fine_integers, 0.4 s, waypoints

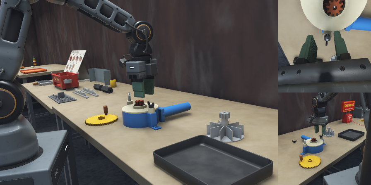R 455 100 117, 0 0 -100, 74 68 0, 38. Base. Camera 353 -709 279, 10 98 -20, 99 -12 -8
45522,9954,11667,12605,28772,-8,3764,0,0,0

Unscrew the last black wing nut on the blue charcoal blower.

46891,8951,11560,13105,28547,-10,3764,12,0,-1
